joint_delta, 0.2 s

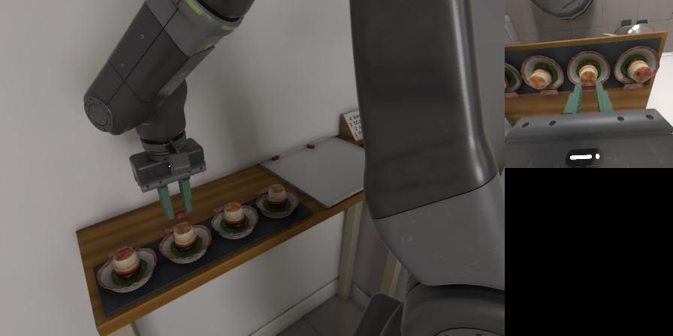R joints -9 28 99 -3 50 31, 501 -4 109, 6 -3 -100, 34 94 -1, 23. Torso joints 482. Base. Camera 104 265 443, 54 -68 -49, -80 -60 -6

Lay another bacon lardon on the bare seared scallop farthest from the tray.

R502501499502499496499 B500500500
